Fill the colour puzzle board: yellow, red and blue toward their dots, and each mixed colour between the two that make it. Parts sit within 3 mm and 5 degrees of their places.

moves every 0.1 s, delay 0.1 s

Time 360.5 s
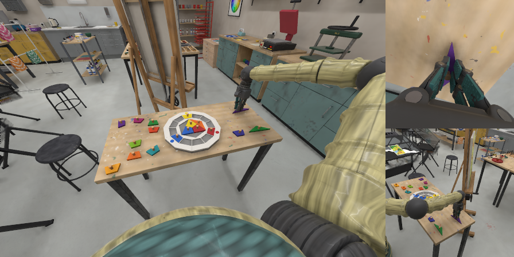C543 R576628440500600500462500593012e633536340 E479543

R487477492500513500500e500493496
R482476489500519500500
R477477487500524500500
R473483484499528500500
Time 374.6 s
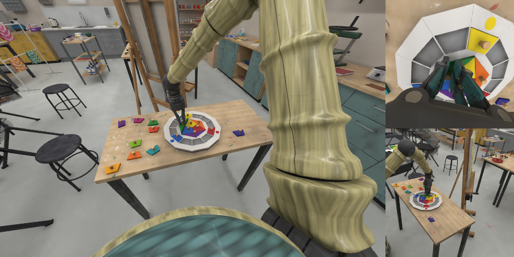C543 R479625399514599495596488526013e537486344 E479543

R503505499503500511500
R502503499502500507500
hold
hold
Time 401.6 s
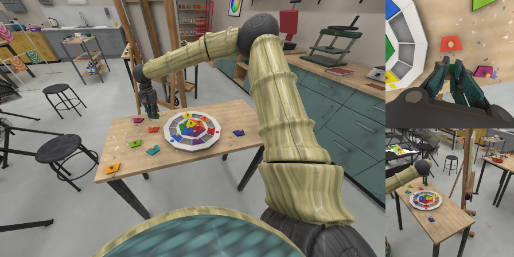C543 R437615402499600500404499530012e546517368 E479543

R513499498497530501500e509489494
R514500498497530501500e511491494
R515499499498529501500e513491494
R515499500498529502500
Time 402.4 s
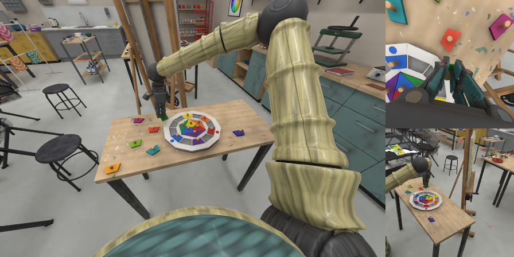C543 R450614401491600496465501594012e557508362 E479543

R517499498499529505500e521489489
R517502499499527505500
R515505499500524505500
R512508499500520505500
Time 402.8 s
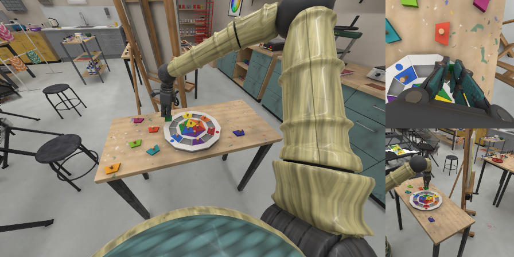C543 R458614400483598500510502600013e565502357 E479543

R510509498500516504500
R508510499500511502500
R504510500501506501500
R501507500
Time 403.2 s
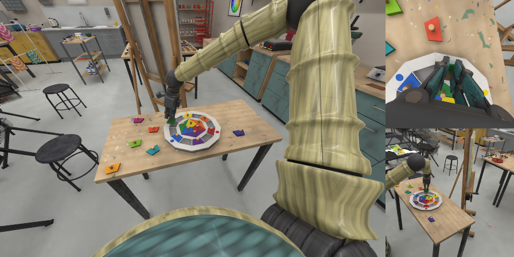C543 R462618400477597505534503594013e567498354 E479543

R500504499
R500502499500500500500
hold
hold
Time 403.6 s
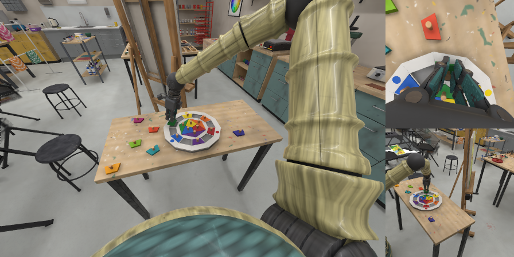C543 R463621400477597506536503593013e566498354 E479543

R501503500
R503507499499501499500
R504507499
R504505499e504504503
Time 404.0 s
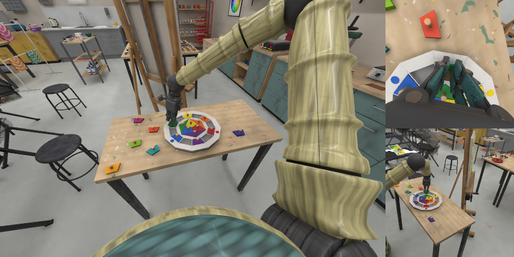C543 R464623400478597505537503593013e566498354 E479543

R504503498e504503502
R503502499499500498500
R501501499499500496500
R499501499498500494500
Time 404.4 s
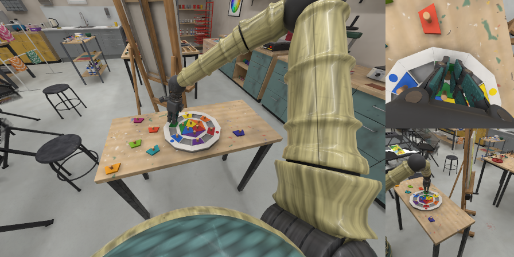C543 R465625399480598504537503593013e566499355 E479543

R498502500497500491500
R497504500497500489500
R496505500497500489500
R497504501498500490500
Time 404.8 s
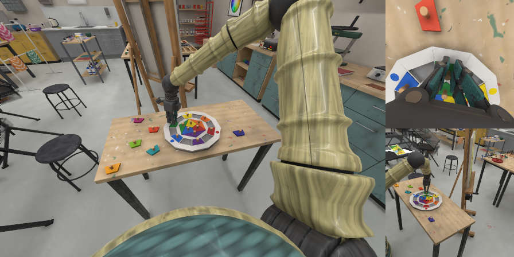C543 R465626399494600500537502593013e557499355 E479543

R498503500499500494500
hold
hold
R500501500500500501511
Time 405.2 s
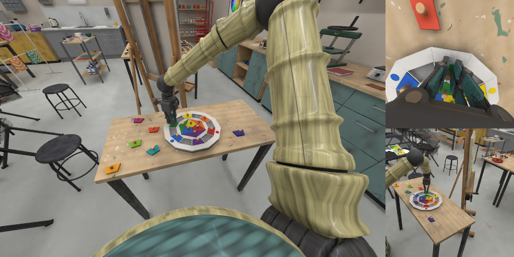C543 R464626400501600499537501593013e549498356 E479543

hold
hold
hold
hold
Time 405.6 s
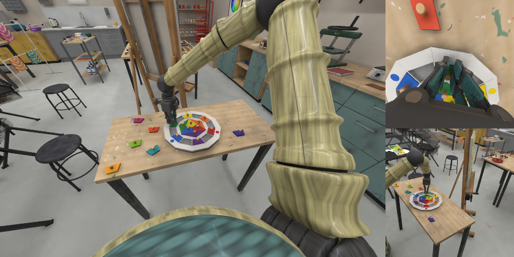C543 R464627400501600499537501593016e550498356 E479543

hold
R500498499
R500493499
R500488500
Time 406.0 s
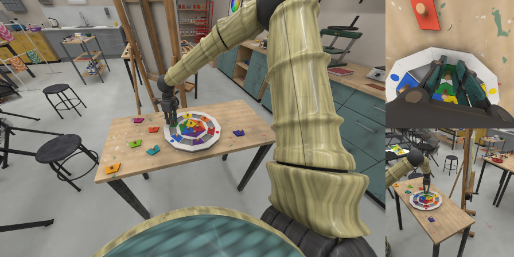C543 R464626399501600499537501593024e550498356 E479543

R499486500
R498485498500498500512e505496497
R493485492500495499500e503496497
R488487485500491499500e498495496
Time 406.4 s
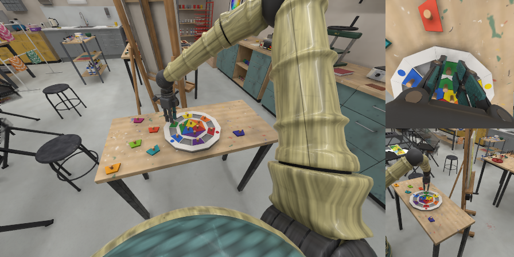C543 R463620399501600499535501594032e552496354 E479543

R479492476500485500500
R473497468500480500500
R468500460500474500500
R462501453500470500500e480502502
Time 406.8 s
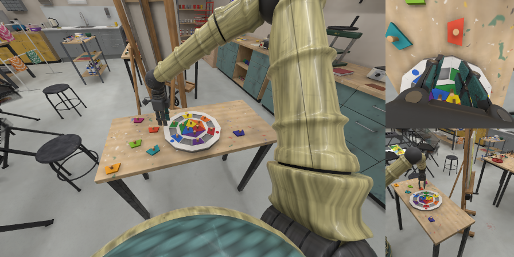C543 R453617387502600499510500600036e548494353 E479543

R461500451500469500500e478504503
R461500451499469500500e475504501
R462500451499469500500e474504501
R462500451500469501500e472505501
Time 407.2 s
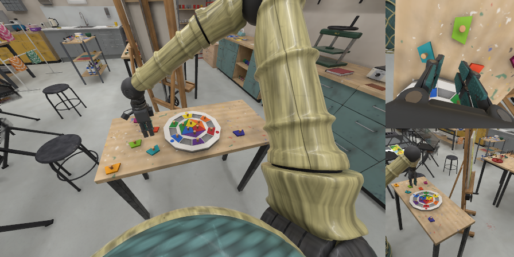C543 R436617365502600500462501593036e537495353 E479543

R463500452500469501500e472506501
R463500451499469501500e470508501
R464503452499469501500e467510501
R465506454500470500500e465512501
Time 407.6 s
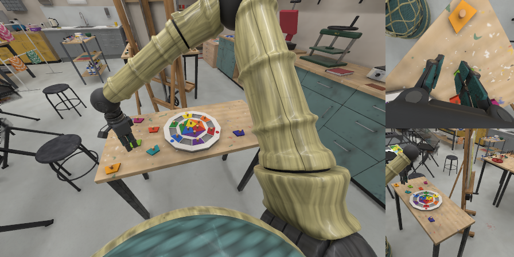C543 R420618344501600501424500565036e524497353 E479543

R468508458500472500500
R472510463499476501500
R478510471499480501500
R484509479499485501500
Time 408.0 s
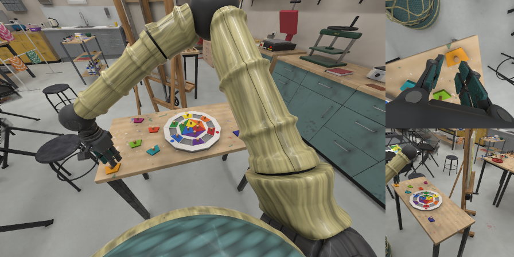C543 R407621326501600501404500529036e508503352 E479543

R490507487499491501500
R495504493500496501500
R498502497
R500500499500500500500
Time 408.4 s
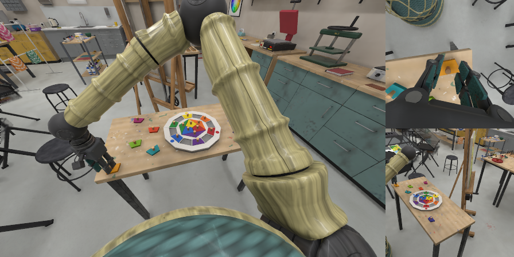C543 R403624321500600501401500517036e502506352 E479543

hold
R500500501
hold
hold
R500507500e499506504
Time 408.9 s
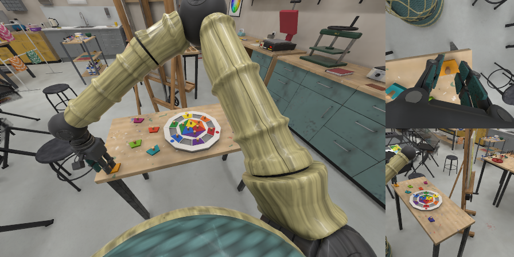C543 R403624321500600501401500517036e502506352 E479543

R500514500
R500515500
R500511500
hold
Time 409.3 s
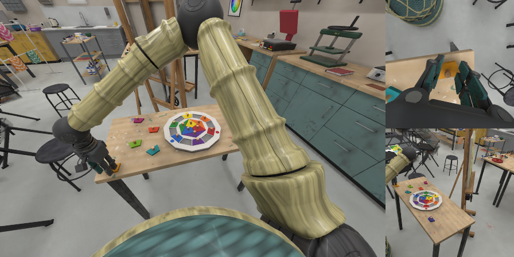C543 R403629321500600501401500517036e500508353 E479543

R500501500
R500500500500500500464
hold
hold
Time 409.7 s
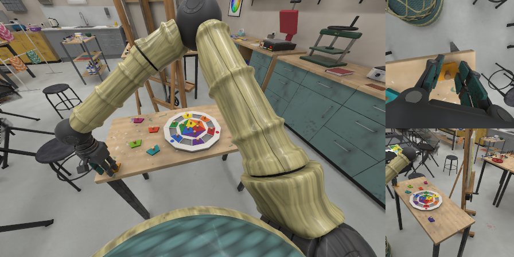C543 R403630321500600501401500517031e500509353 E479543

hold
hold
hold
R502492501
R505485504
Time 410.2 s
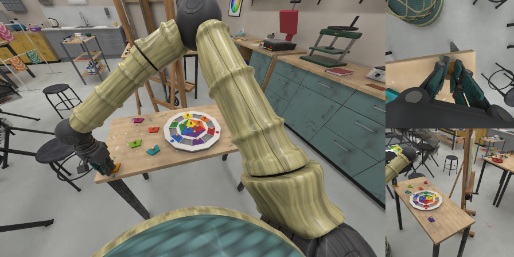C543 R403630321500600501401500517013e500509353 E479543

R511480510500502500500
R517478517500503500500e529491505
R525476525500504500500e538491507
R532478531500506500500e544490506
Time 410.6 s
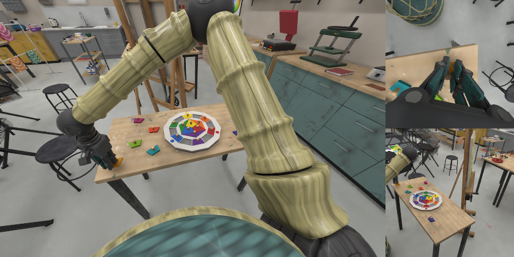C543 R408622326500600501402500519013e509505354 E479543

R538484537501507500500e547492506
R541491541501507499500e548496507
R543497543501508499500e547499506
R544500543502508500500e546499504
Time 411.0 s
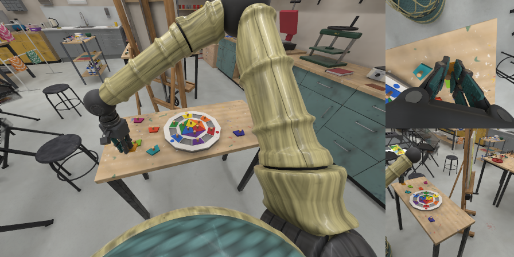C543 R424615342499600501404499529013e529502357 E479543

R544500543503508500500e545500502
R543500543503507499500e543501501
R543501543503507499500e541502499
R543500543503508499500e540501498
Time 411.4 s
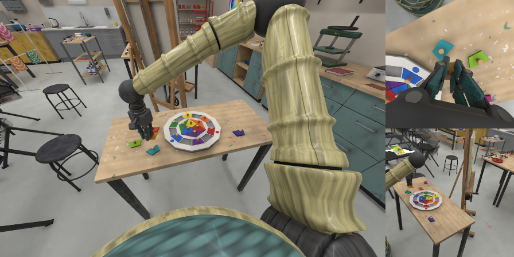C543 R443615361499600504408497540013e550502359 E479543

R544500542504508499500e539502497
R543500542504508499500e537503496
R543501543505508499500e535504495
R544501543505508499500e533503494
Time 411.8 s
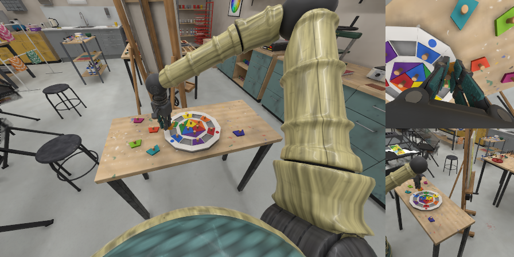C543 R462615379500600509414496551013e568504358 E479543

R543500542505507499500e530504494
R543500543506507499500e527505494
R541501541506508499500e524504494
R539500539506507498500e521504495
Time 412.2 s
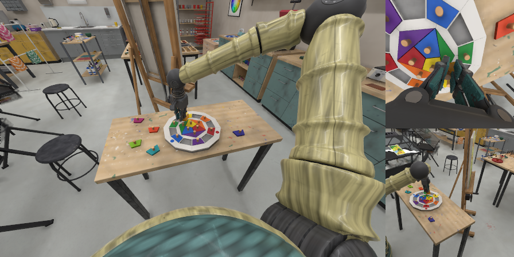C543 R481615398502599516420492560013e583506355 E479543

R533503533505506498500
R526507527504505498500
R518509520503504499500
R512510512503502499500
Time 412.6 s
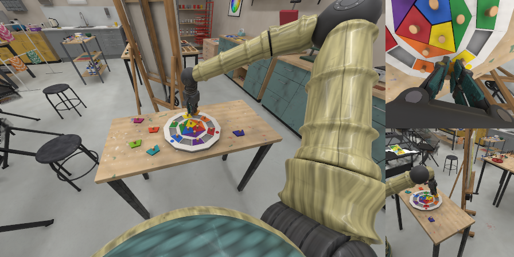C543 R496617413505597522426489566013e591509354 E479543

R506510506502501499500
R501509502e500506503
R499507500e500505503
R499504499
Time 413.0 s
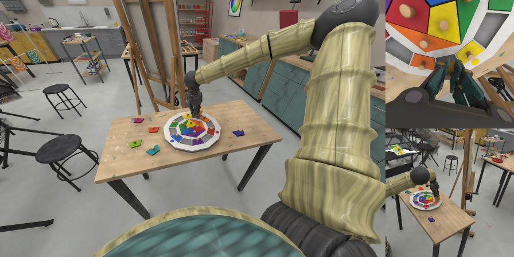C543 R500621417507597524427488568013e591511355 E479543

R499501499
hold
hold
hold
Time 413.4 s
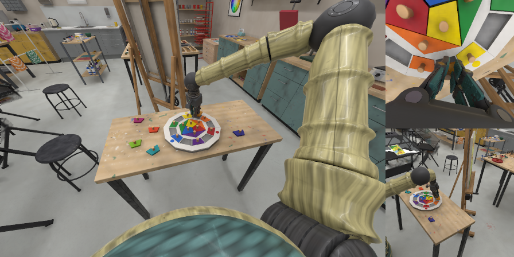C543 R500623416507597524427488568013e591511355 E479543

R499503499
R499506498500501500500
R499506496
R498505495
R498503495499500500500
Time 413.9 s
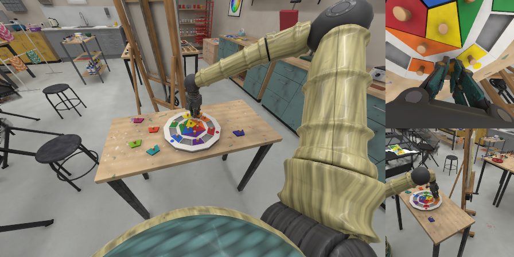C543 R499625416507597524428488568013e590511356 E479543

R499501496498500500500
R500500498496500501500
R500500499493500502500
R500501501491500503500
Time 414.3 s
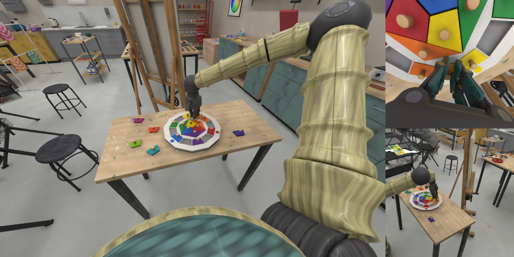C543 R499626414506598521428490569013e590512356 E479543

R500502502489500503500
R501502503489500503500
R501502503491500503500
R500501502495500502500
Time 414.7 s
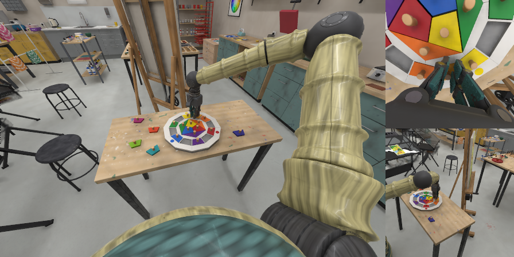C543 R499626415502600505428498570013e592518358 E479543

hold
R499501499500500500500
R500501499
R500501500500500500511
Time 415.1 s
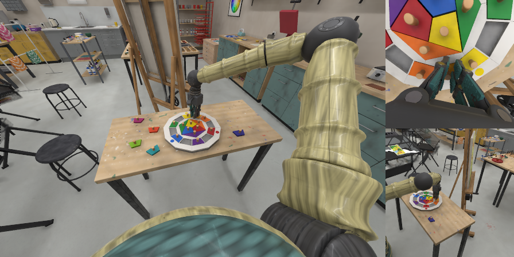C543 R499626416500600500428500570013e593520359 E479543

hold
hold
hold
R500498499
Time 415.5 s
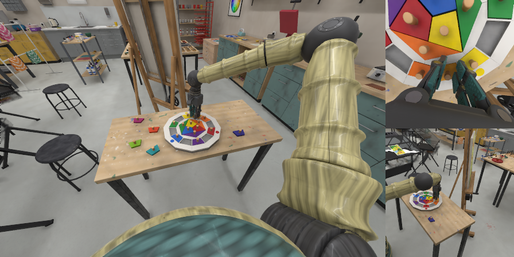C543 R499627416500600500428500570024e593520359 E479543

R500493499e503500499
R499488499e503499498
R497486499
R494486498500499500512
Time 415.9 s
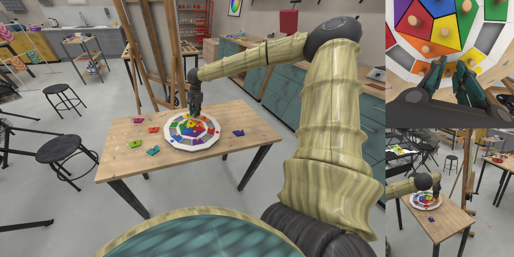C543 R499623415500600500428500570024e594519359 E479543

R487486494500497500500
R479487490500496499500
R469492486500495499500e479493505
R461497483500493500500e475496508
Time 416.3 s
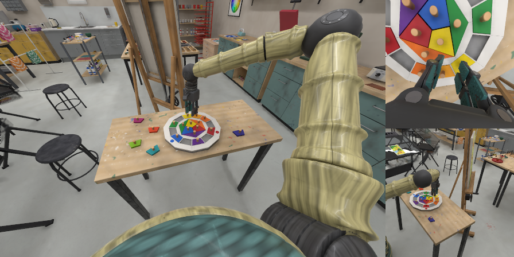C543 R492618412501600500425500566036e590516358 E479543

R455500480500492500500e468495508
R450500478500491500500e463495508
R447500476500490501500e461496508
R448500476500490501500e460497508
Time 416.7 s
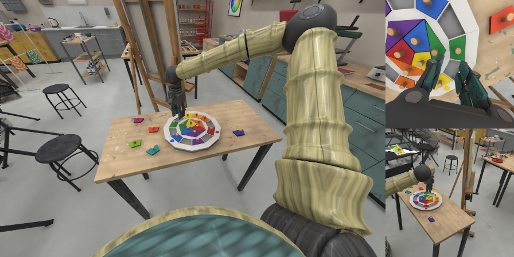C543 R472617403501600501417501556036e576513362 E479543

R448503477500490501500e458499508
R449506478500491501500e457501507
R453508479500492500500e460504506
R459509481500492501500
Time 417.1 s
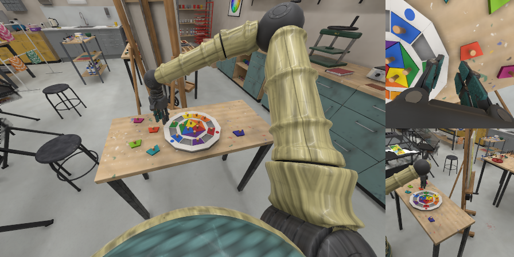C543 R449619393501600501410501543036e557513365 E479543

R468509485500494501500
R476509489500496501500
R485507493500497501500
R493504497
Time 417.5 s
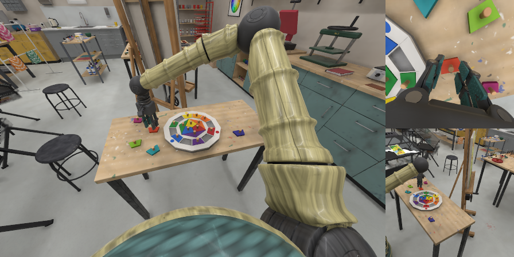C543 R436623387500600501406500535036e543514367 E479543

R498501499
hold
hold
R499507500
R499514499
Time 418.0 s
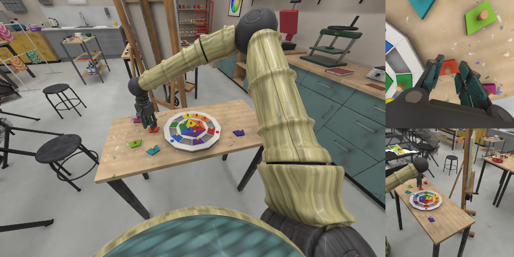C543 R435624387500600501406500535036e542515367 E479543

R499515499e497509505
R499511500
R500505500
hold
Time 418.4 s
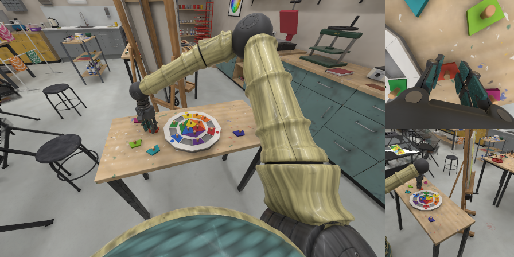C543 R434630386500600501406500535036e540518368 E479543

hold
R500500500500500500464
hold
hold
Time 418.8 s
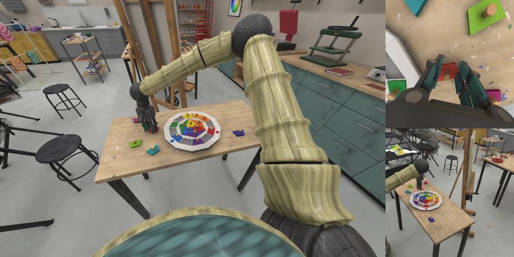C543 R434630386500600501406500535031e540518368 E479543

hold
hold
hold
R500492500
R502485500500501500500
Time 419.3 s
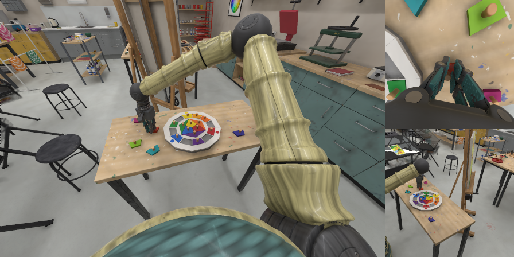C543 R435630386500600501406500535013e540518368 E479543

R510479501500504500500
R518477502500509500500
R528477503500514500500e528485491
R537478505500518499500e535483488
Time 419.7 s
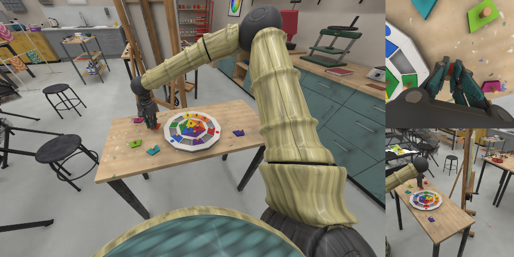C543 R439622387500600501409499541013e545513366 E479543

R548483507501523499500e539482485
R555491507502526499500e542482483
R558496507503528499500e541483482
R559499508503529498500e537485482
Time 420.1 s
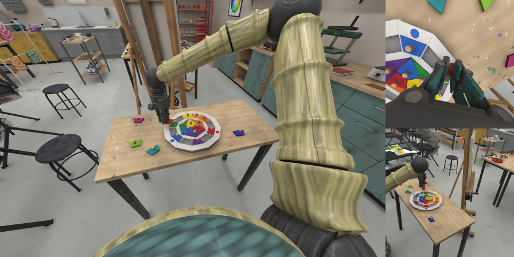C543 R459615390500600503428498569013e563505359 E479543

R558500509503528497500e532485481
R559501509504528496500e529485480
R559501509504529495500e524486480
R558500509504529494500e520487481
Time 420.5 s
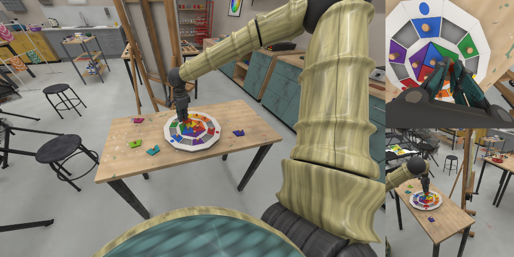C543 R485615393505600507464495593013e579499351 E479543

R554500508504526493500e515488483
R550501508504524493500e509489486
R541504507503520493500e504492491
R532507506502515494500
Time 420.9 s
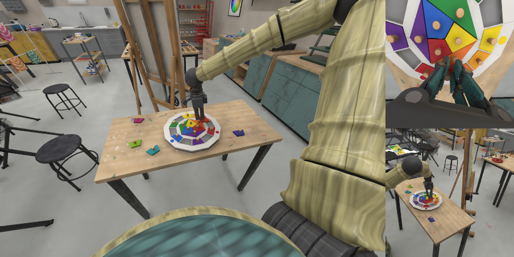C543 R509615397516598508503491600013e588494343 E479543

R522509504501510496500
R513510502500506497500
R506511501500503498500
R501511501
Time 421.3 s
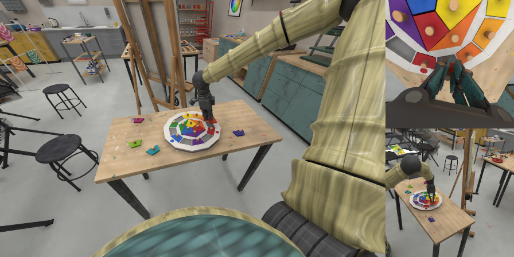C543 R519619399523597506520489597013e588493343 E479543

R499507500
R499504499
hold
hold
